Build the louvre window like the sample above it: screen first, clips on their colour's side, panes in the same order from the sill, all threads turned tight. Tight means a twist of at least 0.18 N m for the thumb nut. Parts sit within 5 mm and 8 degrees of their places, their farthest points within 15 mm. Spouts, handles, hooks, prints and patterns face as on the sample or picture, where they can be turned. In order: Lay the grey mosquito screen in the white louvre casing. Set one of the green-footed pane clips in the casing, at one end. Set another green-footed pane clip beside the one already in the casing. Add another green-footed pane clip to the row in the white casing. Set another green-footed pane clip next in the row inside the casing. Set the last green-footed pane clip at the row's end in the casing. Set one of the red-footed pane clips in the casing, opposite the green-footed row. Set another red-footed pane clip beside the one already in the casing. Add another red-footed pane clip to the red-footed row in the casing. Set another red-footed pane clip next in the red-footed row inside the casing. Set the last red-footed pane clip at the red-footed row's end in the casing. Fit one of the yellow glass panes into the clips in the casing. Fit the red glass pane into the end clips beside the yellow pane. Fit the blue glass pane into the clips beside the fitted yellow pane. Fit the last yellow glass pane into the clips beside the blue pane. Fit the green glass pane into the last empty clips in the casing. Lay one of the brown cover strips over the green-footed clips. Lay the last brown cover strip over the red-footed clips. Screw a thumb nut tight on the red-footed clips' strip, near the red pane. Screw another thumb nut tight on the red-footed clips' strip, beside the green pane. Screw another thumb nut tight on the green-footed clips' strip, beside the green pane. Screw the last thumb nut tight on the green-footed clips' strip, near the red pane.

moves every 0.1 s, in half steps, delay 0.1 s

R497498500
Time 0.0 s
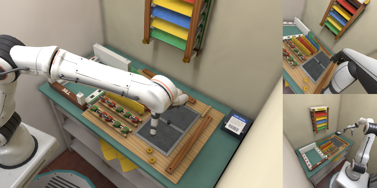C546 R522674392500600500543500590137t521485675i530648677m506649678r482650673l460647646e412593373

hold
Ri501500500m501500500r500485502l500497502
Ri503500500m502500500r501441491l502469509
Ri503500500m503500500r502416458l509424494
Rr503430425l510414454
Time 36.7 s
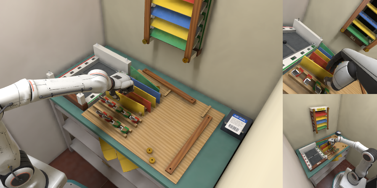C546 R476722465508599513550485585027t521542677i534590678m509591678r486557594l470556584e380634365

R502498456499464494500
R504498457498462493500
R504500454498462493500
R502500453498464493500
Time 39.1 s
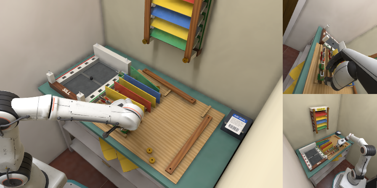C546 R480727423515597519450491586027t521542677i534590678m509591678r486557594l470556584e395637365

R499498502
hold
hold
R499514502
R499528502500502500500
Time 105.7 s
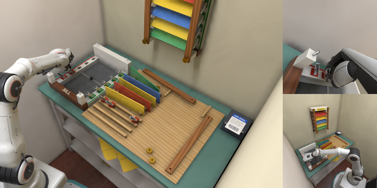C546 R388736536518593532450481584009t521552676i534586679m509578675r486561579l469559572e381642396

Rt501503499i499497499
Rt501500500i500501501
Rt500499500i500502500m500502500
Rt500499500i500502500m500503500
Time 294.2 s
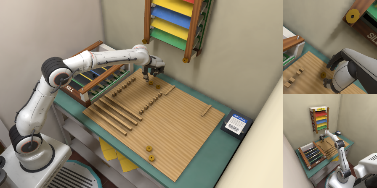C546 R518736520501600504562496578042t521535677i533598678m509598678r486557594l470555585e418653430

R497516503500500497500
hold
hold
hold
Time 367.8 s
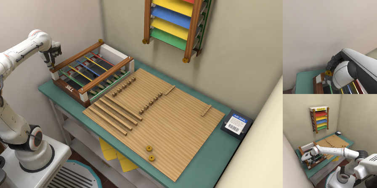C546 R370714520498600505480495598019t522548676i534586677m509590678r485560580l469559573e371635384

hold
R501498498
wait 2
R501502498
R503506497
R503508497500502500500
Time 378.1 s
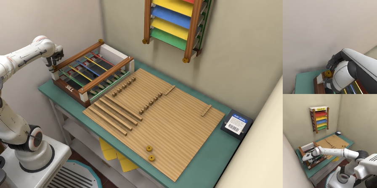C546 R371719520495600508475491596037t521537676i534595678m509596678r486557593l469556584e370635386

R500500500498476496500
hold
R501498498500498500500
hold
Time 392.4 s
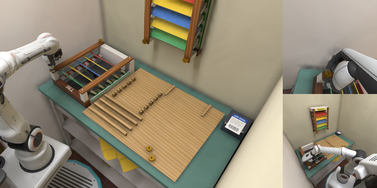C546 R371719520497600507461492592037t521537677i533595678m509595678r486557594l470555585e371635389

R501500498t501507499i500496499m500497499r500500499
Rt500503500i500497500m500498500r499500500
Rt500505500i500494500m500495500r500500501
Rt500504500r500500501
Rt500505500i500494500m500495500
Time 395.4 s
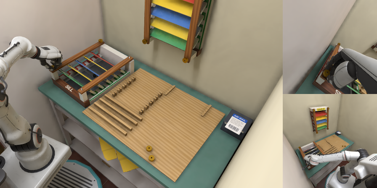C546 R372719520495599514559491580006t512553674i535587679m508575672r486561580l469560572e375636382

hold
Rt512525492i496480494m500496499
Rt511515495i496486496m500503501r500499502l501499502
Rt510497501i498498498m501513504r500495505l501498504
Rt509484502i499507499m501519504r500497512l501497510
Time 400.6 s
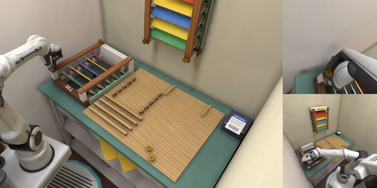C546 R369719521497600508492492599018t516547676i535584677m509588678r486558584l470558576e371635384

R506498499505540504500t511527491i496487496m499483493
R507498498502540504500t513529490i496487495m499482492r499502498l500501498
R508498499502540504500t515529490l500501499
R507498498502540504500r499502499
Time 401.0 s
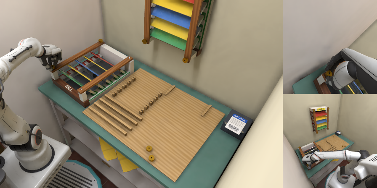C546 R369719521496599511521490597017t515548676i534583678m509589678r486559580l469559573e373636380

R508496496502540504500
R510496498501540506500t515529490i496486495r500502499
R508496499501540506500
R507496498501540506500t517530489m498481492
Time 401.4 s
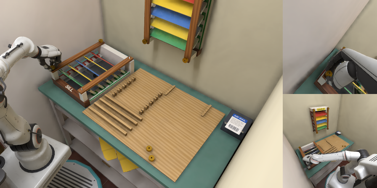C546 R369719521495599513548491587018t514547676i534583678m510589678r486561580l469559572e375636381

R507496498500526503500
hold
Rt509529489i498490496
hold
Rt507524491i498492496m500483493
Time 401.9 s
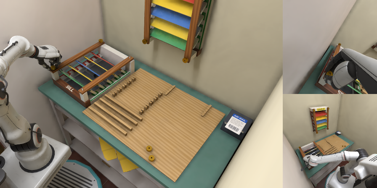C546 R370719521495599514559491580016t522548676i533580677m508589678r486561579l469559572e375635384

Rt503510497i499497498m500493497
Rt500499500i500501500m499500500
Rm499501500
Rt501499500i500502501m500502500
Rt501499500i500502500m500502500
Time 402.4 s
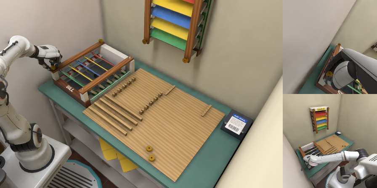C546 R370719521495599514560491580020t521545676i533581677m508590679r486561579l469559572e375635384

Rt501497500i500505500m500504500r500500501l500500501
Rt500492500i500514500m500506500r500499502l500500504
Ri500512501m501503500r500497508l501497507
Rt500496500m501501499r500498505l501498504
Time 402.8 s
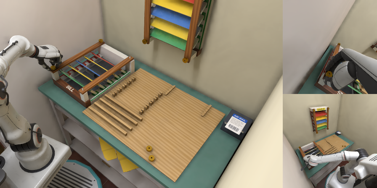C546 R370719521495599514560492579033t522539676i533592677m508596679r486560581l469559575e375635384

Rr500498509l501497506
Rr500499507l501499506
Rr500499506l501499505
hold
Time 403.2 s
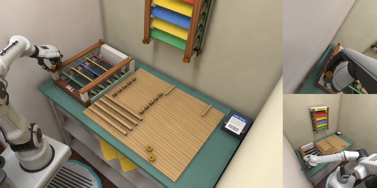C546 R370719521495599514560492579038t522537676i533596678m509596678r486558591l469556582e375635384

Rr500500501l500500501
hold
R501500498500488500500r500500501
R501500498500474497500
R503498497500468497500
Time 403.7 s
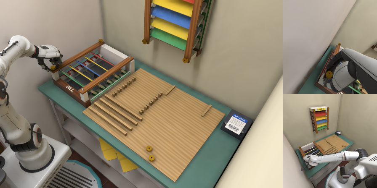C546 R370719521495599513555492583038t522537676i533596678m509596678r486557594l469556585e375636382

R501498498500468497500
R501498498500466497500
R504498498500466497500
R504498498500468497500
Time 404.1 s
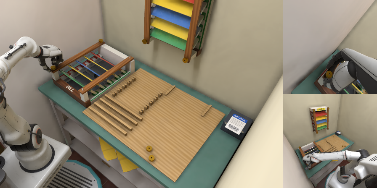C546 R370719521495599511531491595038t522537676i533596678m509596678r486557594l469556585e373636380

R503500497500466497500
R501500498500466497500
R503498500500468497500
R503498500500468497500
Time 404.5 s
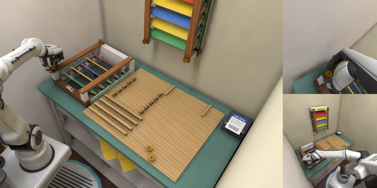C546 R370719520495599509509491599038t522537676i533596678m509596678r486557594l469556585e372636381

R503498497500466497500
R503500497500466497500
R501500498500466497500
R501500498500466497500
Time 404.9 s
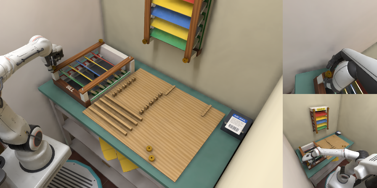C546 R371719520496600508483491598038t522537676i533596678m509596678r486557594l469556585e371635384

R503498500500468497500
R503500500500478497500
R501500498
hold
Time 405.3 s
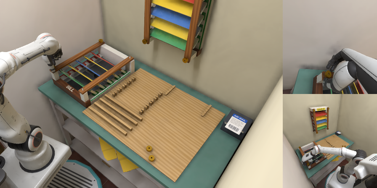C546 R371719520497600507462492592038t522537676i533596678m509596678r486557594l469556585e371635389

hold
hold
R504500498t500503500i500497500m500497500
R507498498t500506499i500497499m500497499r500500499l501500499
R504498498t500501500i500498500m500499500r499500500l501500500
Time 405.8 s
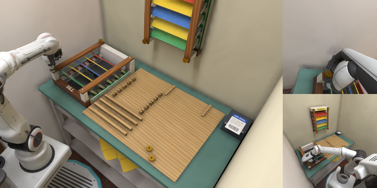C546 R371719520497600507461492592035t522539676i533594678m509594678r486557594l469556585e371635389

Rt500503500i500496500m500496500
Rr500500501
Ri500495500m500496500
Rt500503500i500495500m500496500
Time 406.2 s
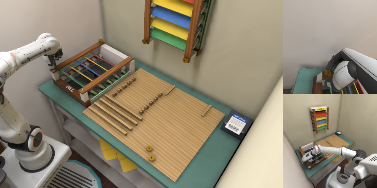C546 R372719520497600507461492592027t522542676i533590678m509590677r486557594l470556585e371635389

Rt499503500i500495500m500496500
Ri501500500m500501500
Rt500506499i500496499m500497499r500500499l500500499
Rt502518495i499491497m499492497r500500496l500500497
Rt503528490i497485495m499486494l501500496
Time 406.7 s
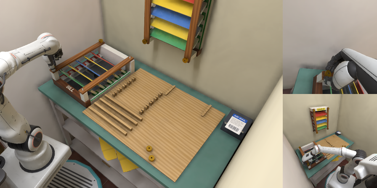C546 R372719520497600507461492592023t522544676i534587678m509589678r486557594l470556584e371635389

Rt503528490i497485495m499486494r500500496l501501496
R501498498500502500500t503528490i497484495m500485494r500500496l501501496
R501498498500516500500r500500496
R501498498500530500500r500501496l500501497
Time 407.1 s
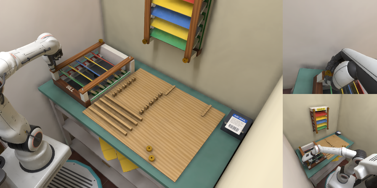C546 R371719520497600507462493592019t522547676i533586678m509587677r486557589l470557579e371635389

R501498498502536501500t503528490r500501496l500501497
R503498497503538503500
R504498498503538503500t506528490r499501496l500501497
R504498498503540503500
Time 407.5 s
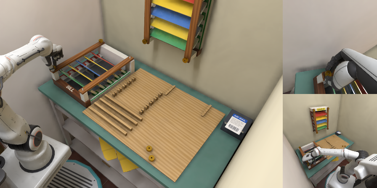C546 R371719520497600508486492599018t518547676i534584678m510588678r486558584l470558576e371635383

R505498497502540504500t510528490i497488495m498483492r499501497l500501497
R507498498502540504500
R507498498502540504500t514527491i497488495m499482492r500502499l500501499
R507496498502540504500
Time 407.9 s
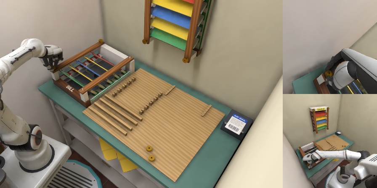C546 R371719520496599510516490598016t513549675i534583677m508588678r486559580l469559573e372636379

R510496498502540504500t517526491r500502499
R510496498501542506500t518526491
R508496499501542506500t520527491
R508496499501540506500
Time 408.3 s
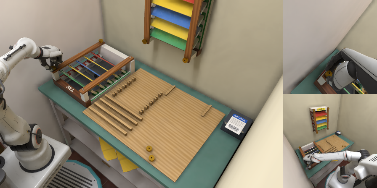C546 R371719520495599513543491590016t513549675i535582677m510589678r486561580l469560572e374636380

R507496498500526503500t521528490m498481492
hold
Rt523528490m498480491
hold
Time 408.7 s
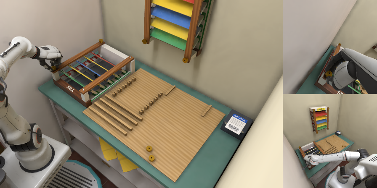C546 R371719520495599514557491581016t513548675i534581677m509589678r486561579l469560572e375636382

Rt516522493i497492497m499485494
Rt507507498i499497499m500495498
Rt500499500i500501500m500501500
Rt501499500i500502500m500501500
Rt501498500i500503500m500501500
Rt501498500i500502500m500502500
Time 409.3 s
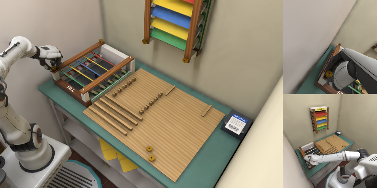C546 R371719520495599514558491581021t511546675i535584677m509591679r486561579l469560572e375636382

Rt503495500i500507500m500505500r500499502l500499502
Rt506492501i500511500m500506499r500496505l500500504
Rt507494501i499510500m500503499r500497508l501498505
Rt506497501i499505501r500499505l502497508
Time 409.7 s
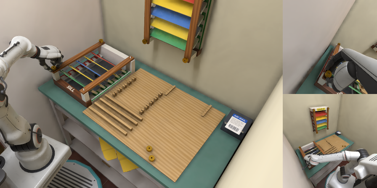C546 R372719520495599514559492580034t516539675i535593677m509596678r486558583l468559575e375636382

Rr500500503l501498505
Rt502500501r500500503l500500504
Rl500500503
Rr500500503
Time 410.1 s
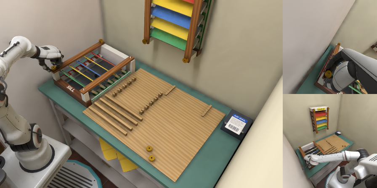C546 R372719520495599514559492580038t520537676i534596678m509596678r486557588l469557581e375636382

Rr500500503
R503496500r500500503l501499501
R503478500r500500503
R508462496500502500500t501497500i500502500m500502500
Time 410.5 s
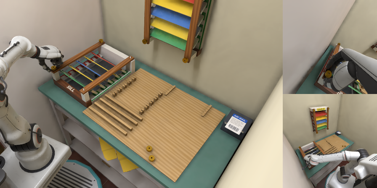C546 R372718520495599514559492580037t521538677i534596678m509596678r486557592l470556584e375636382

R538466487499508502500
R570480477499512502500
R590490468497516500500
R598494461496520502500
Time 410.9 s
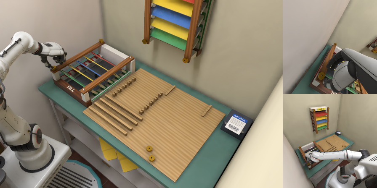C546 R380712518495599514563492577042t522535677i534598678m509598678r486557594l470556584e374636378

R602498457496522502500
R602500454496522499500
R597500450497524497500
R597502447496526499500
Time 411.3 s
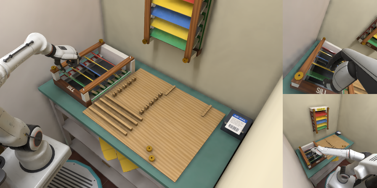C546 R402712509495599512574496567042t522535677i534598678m509598678r486557594l470556584e369638374

R595502446496526499500
R595502443494526498500
R593504439494528498500
R592506438494530498500
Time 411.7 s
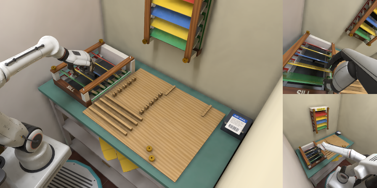C546 R425712496496599510587499549042t522535677i534598678m509598678r486557594l470556584e362638374

R588506435494530498500
R587506434495530496500
R587508431495530496500
R585510427494530498500
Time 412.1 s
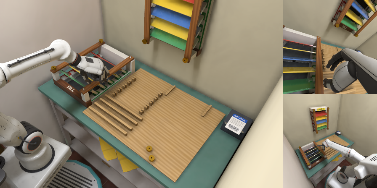C546 R445714481498600508596500529042t522535677i534598678m509598678r486557594l470556584e358638378

R581510429494530498500
R580510426494530498500
R577512424495530496500
R577514421495530496500
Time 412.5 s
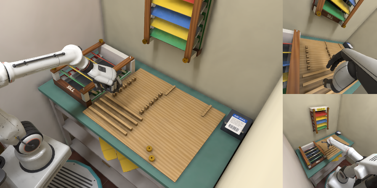C546 R461715468499600506599501510042t522535677i534598678m509598678r486557594l470556584e357637383

R575512420494530498500
R574514418494532498500
R571516416494530495500
R567518418494528495500
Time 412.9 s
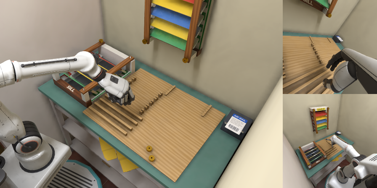C546 R477718450500600504599501487042t522535677i534598678m509598678r486557594l470556584e360635390

R565518414495528496500
R563518412495528496500
R561520413495528496500
R560522410495526496500
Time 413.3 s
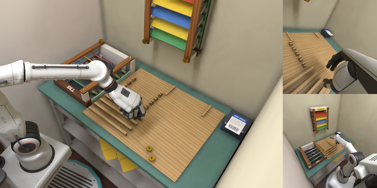C546 R492722432502600502594499467042t522535677i534598678m509598678r486557594l470556584e366634395

R555524410495524496500
R553524406495524496500
R549526408495524496500
R547528407495522496500
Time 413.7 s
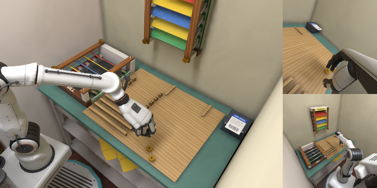C546 R506728409503600500585498448042t522535677i534598678m509598678r486557594l470556584e379634400

R540528416495518496500
R531528430495514496500
R519530451495510496500
R512532469497508497500
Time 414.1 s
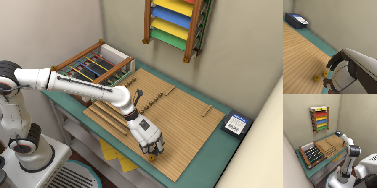C546 R514733394503600498579496439042t522535677i534598678m509598678r486557594l470556584e386635400

R504528485
R500520497
R499512502
hold
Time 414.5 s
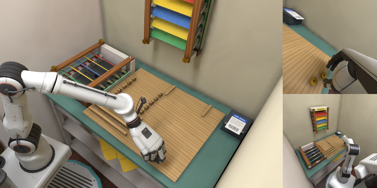C546 R515739389504600497577495436042t522535677i534598678m509598678r486557594l470556584e390636400

R499498502
hold
hold
hold
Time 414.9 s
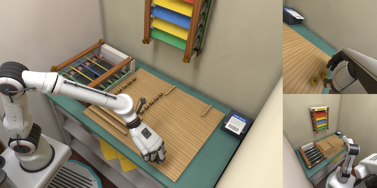C546 R515740389504600497577495436042t522535677i534598678m509598678r486557594l470556584e390636400

hold
hold
hold
R499498502
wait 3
R500514500
R500528500
R500534500
R497530500
